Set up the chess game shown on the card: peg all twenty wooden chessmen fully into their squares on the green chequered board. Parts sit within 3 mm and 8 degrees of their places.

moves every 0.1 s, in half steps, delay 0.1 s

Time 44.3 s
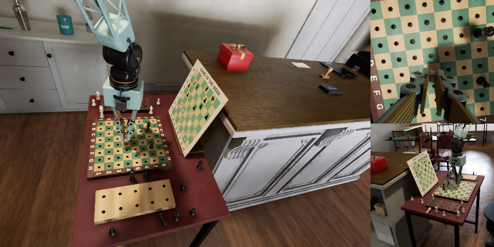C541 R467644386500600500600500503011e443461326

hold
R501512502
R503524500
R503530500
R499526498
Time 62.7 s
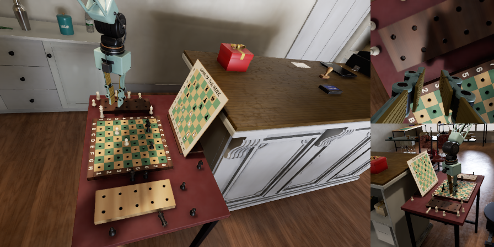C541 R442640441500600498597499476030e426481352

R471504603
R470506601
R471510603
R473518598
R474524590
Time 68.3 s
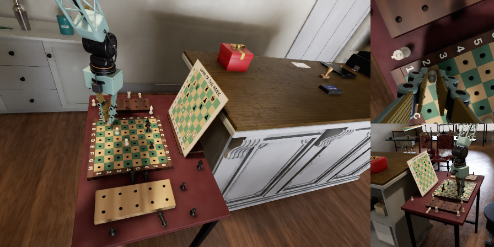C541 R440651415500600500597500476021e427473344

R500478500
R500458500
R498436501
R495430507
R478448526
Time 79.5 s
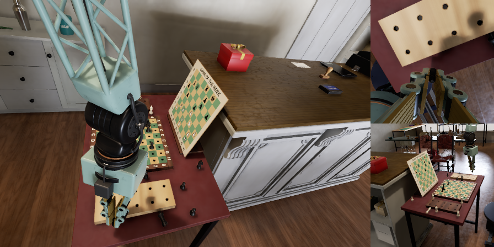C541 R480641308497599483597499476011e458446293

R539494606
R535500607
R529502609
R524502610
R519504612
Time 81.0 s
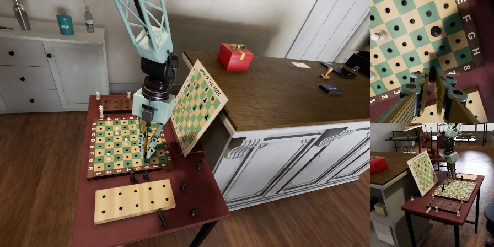C541 R491644367496599483597500476011e459464322

R500514500
R500526500
R500532500
R499526498
R500524500
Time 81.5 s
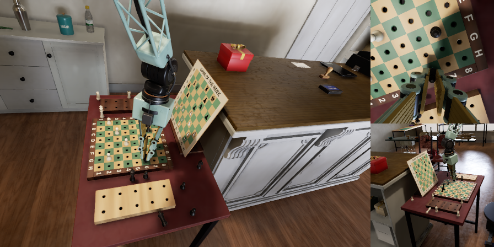C541 R491649367496598483597500476011e461468325

R500520500
R500514500
R500512500
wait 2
R500508500500498500510
R500504500500498500509
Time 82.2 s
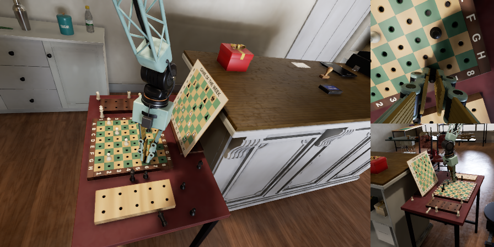C541 R491651367496598483597500476011e462469326

R500502500
R500498500
R500480500
R500462500
R503452497
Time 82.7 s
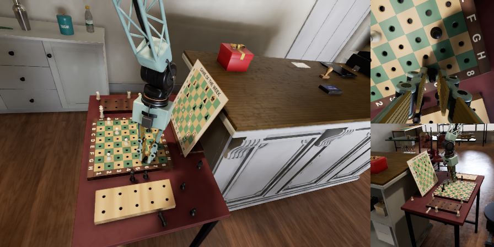C541 R491649367496598483597500477020e460466324

R509454492
R528470471503502500500
R550484450504502499509
R567496436507500499500
R571498430507500499500
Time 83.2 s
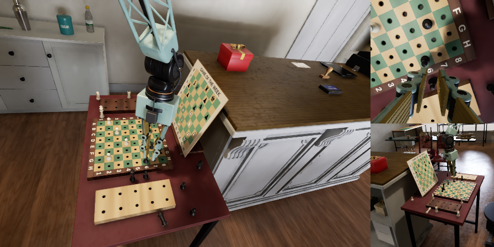C541 R499640360497599486597500476025e464460313

R575500424506500498500
R576500426506500498500
R575500427506500495500
R575500424506500495500
R575504427506500495500
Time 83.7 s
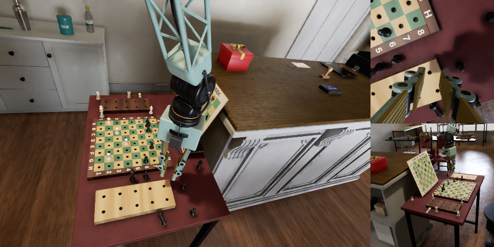C541 R518640340497600494597501476029e476457298

R575508427505500496500
R570516431505500496500
R565520438505500496500
R548524452
R531522469
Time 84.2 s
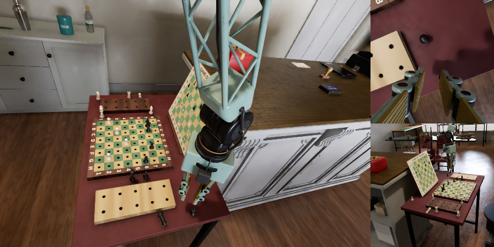C541 R537644322499600500597501476029e488459286

R514514488499500496500
hold
R498500501
hold
R500504500499498498492
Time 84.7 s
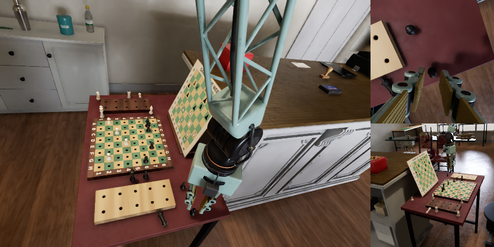C541 R539646319500600500597500476029e489460286

R500518500
R499532498500500500500
R500536500
R500528500
R500516500
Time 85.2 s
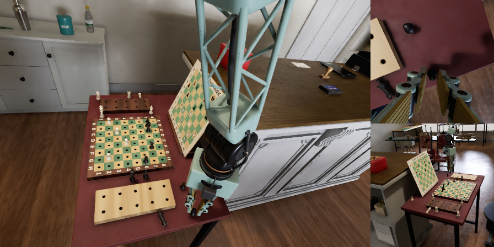C541 R539652319500600500597500477021e493464289

hold
hold
R500500500500500500489
hold
hold
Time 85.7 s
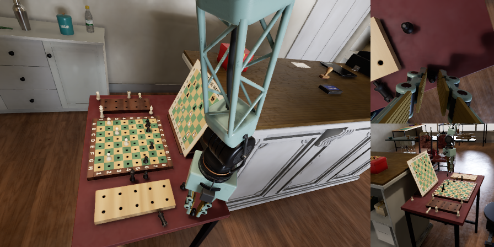C541 R539653319500600500597500477021e494464289

hold
R500496500500500500495
R498478501
R495456507500500500496
R482432523
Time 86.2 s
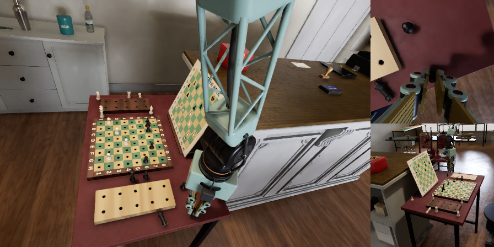C541 R539650320500600500597500477011e491461288

R468422543
R449434564
R439458580
R434480589
R431490592
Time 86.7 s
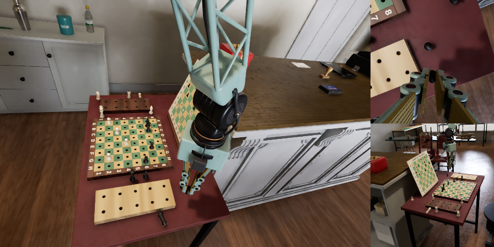C541 R529636332502600499597498477011e477454290

R431500592
R431502592
R431502592
R431502592
R429502593
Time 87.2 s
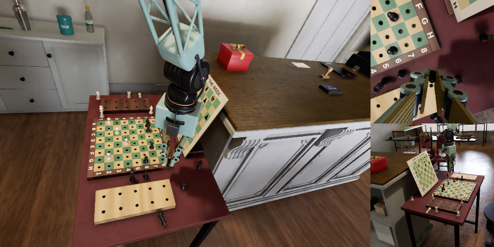C541 R512634356501600498597498477011e466455303

R429502593
R428502592
R431504592
R431504592
R431502592
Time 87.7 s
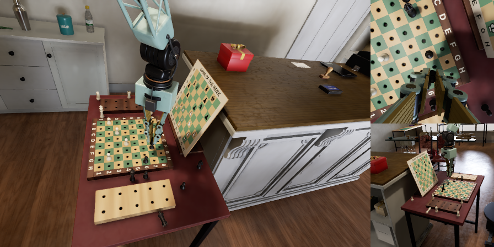C541 R493634380501600498597498477011e455458316

R429502593
R431504592
R432502591
R436502582
R449504567
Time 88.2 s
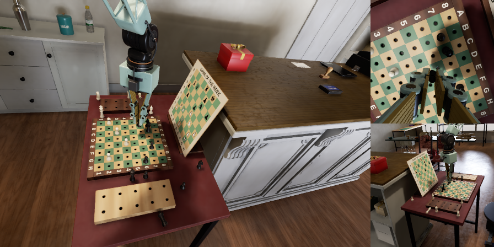C541 R474634406501600498597498477011e443465332

R463504546
R484502524
R494502508
hold
hold
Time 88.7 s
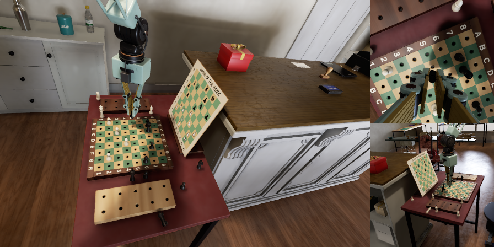C541 R468634414500600500597500477011e440467334

R501520502
R501540502
R501560502
R500564500
R500554500
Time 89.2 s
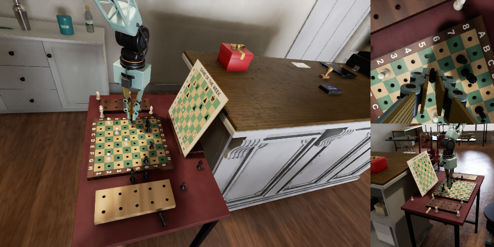C541 R468643414500600499597500477011e442473340

R499538498
R499524498
R500524500
R500518500
hold
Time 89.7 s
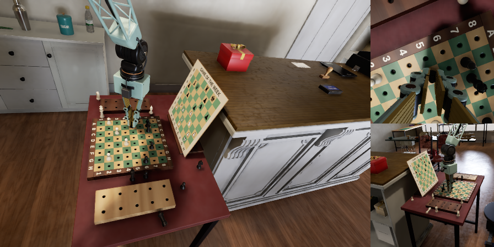C541 R468651414500600500597500477011e443476343

hold
R500508500500500500510
R500504500500500500509
hold
R498496501
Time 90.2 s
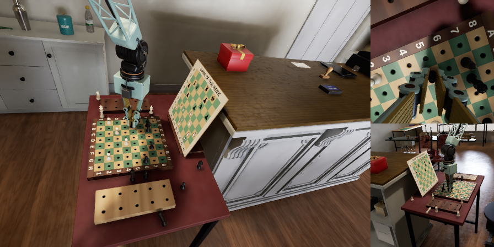C541 R468652414500600500597500477021e443476343

R498476501
R501458502
R504450505
R507458515
R521476540
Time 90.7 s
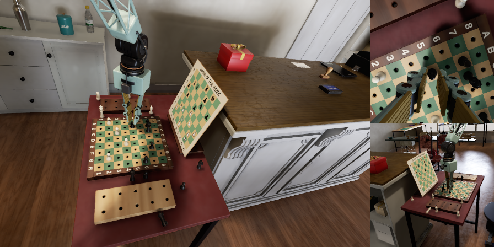C541 R468643415501600500597500477021e442472339

R535488570498500501511
R547498591
R550502597
R551504598
R549506592
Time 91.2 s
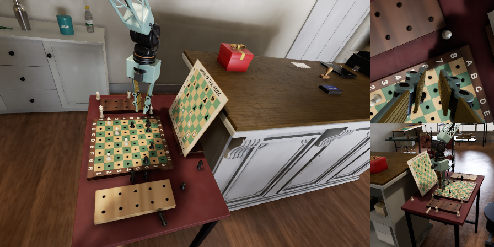C541 R477641432499600499597500477032e447482347

R538510573
R526512549
R513510525
hold
hold
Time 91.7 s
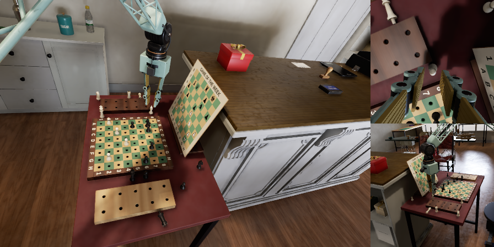C541 R485643449499600498597500477032e451496356

hold
R498512501
R498526501502500499491
R498536501
R500536500
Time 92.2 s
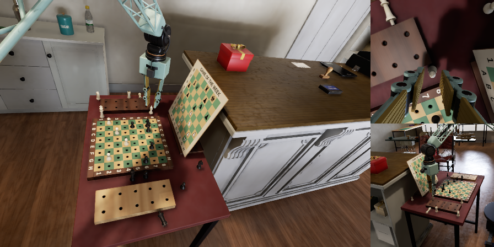C541 R485645449500600500597500477032e451496356

R501532502
R500526500
R500514500
hold
hold
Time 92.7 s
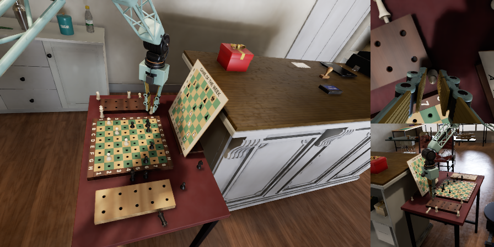C541 R485652449500600500597500477022e452499359

R500498500500500500489
hold
hold
hold
hold
hold
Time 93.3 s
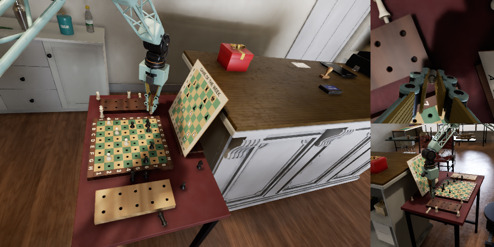C541 R485652449500600500597500477013e452499358

R500498500500500500495
R500482500
R497462497
R486440483
R470432465
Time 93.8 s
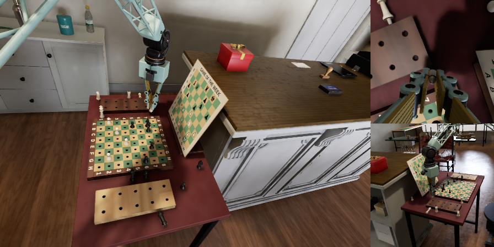C541 R485647449500600501597500477012e451497357

R452444443
R439466431
R433488423
R432494422
R432500422
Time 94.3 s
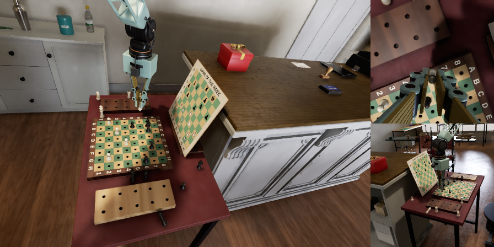C541 R469637430501600502597499477012e441475343

R433502420
R433500423
R439500431
R454500445
R469502463
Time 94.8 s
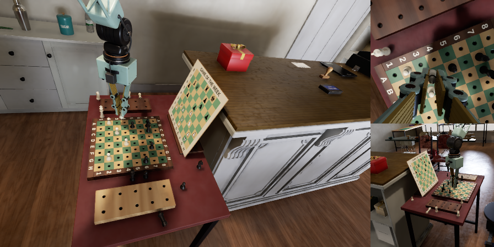C541 R453637412502600502597499477012e432464334

R486502483
R496502495
hold
hold
R502514499
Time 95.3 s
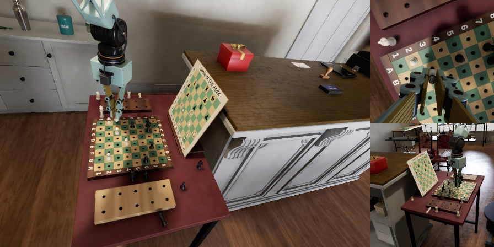C541 R451637409500600500597500477012e431464334

R500530497
R500546500
R500548500
R500540500
R500528500
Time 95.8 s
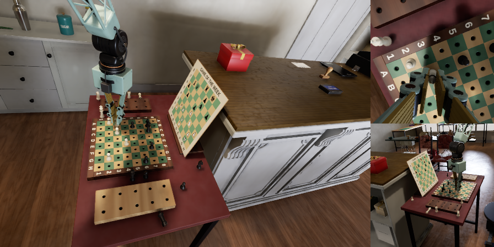C541 R451647409500600500597500477012e433469339

R500522500
R500522500
R500516500
hold
hold
R500508500500500500510
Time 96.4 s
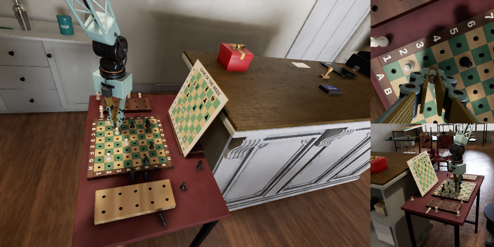C541 R451650409500600500597500477012e433471340

R500504500
R500502500
R500498500
R500478500
R500462500
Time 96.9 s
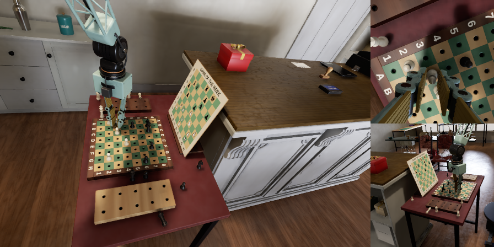C541 R451649409500600500597500477022e433470340

R500454503
R502460509
R508472535
R514486564498500501512
R518500590
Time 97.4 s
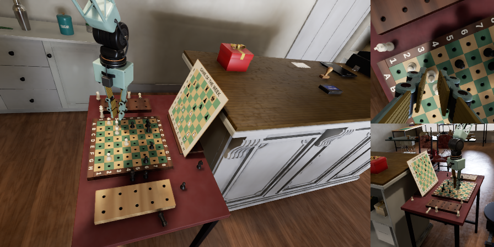C541 R452640414500600501597500477022e432467336

R517502604
R512502608
R508502609
R500502609
R496504610
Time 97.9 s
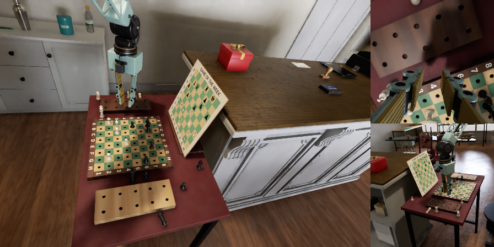C541 R456639441499600498597500477034e434481350

R489506611
R485506609
R482512604
R480518595
R481524574
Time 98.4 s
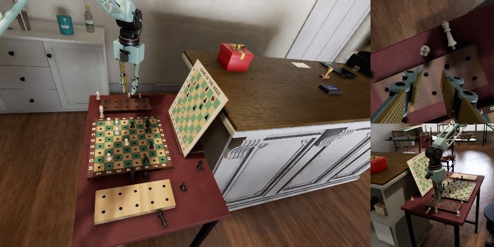C541 R453641468500600498597500477034e432501365

R486522548
R494514524
hold
hold
hold
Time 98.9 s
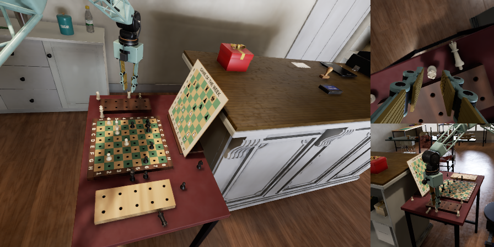C541 R450644477500600499597500477034e431512372

R498518501502500499491
R498534501
R498540501
R500530500
R500516500
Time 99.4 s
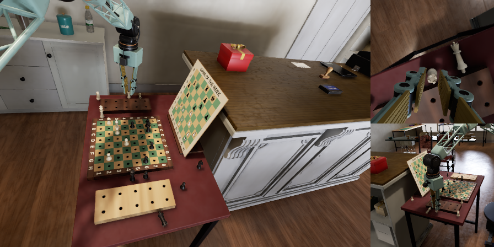C541 R450650477500600500597499477025e431514373

hold
hold
R500498500501500502489
hold
R500500500
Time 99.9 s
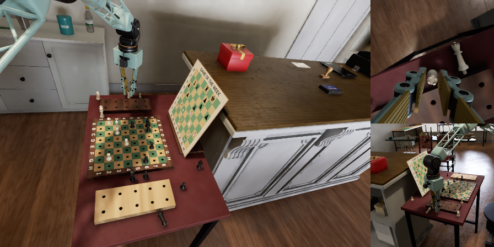C541 R450652477500600500597500477017e431515373

hold
R500496500499500498493
R499480498
R499458493500500500500
R497436471500500500504
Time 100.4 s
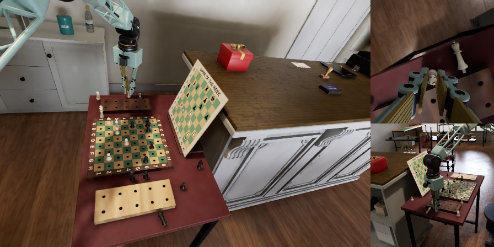C541 R450648477501600500597500477016e430512372

R493426445
R490440417
R490462401
R488484392
R487492391
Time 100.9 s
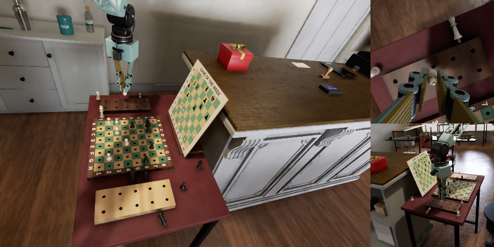C541 R447635456501600503597500477016e428487356

R487498391
R488500390
R487502388
R487500388
R488502390
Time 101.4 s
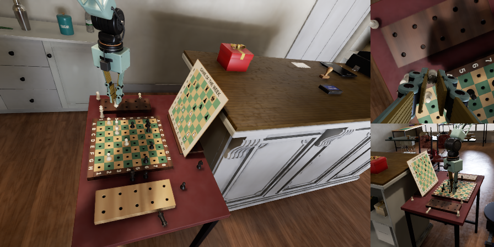C541 R444635427501600502597500477016e426469340

R488504390
R487508391
R487510391
R488520395
R488526405
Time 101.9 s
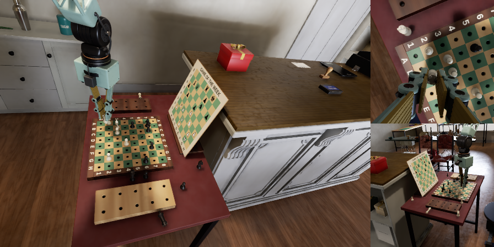C541 R441637401501600502597500477016e425460329

R492530431
R495526457
R499518480
hold
R500500500
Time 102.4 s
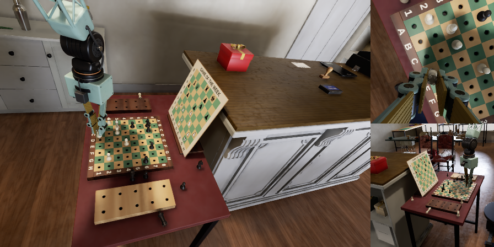C541 R439643387500600500597500477016e426458327

hold
R500502500
R501512502
R501524502
R500528503
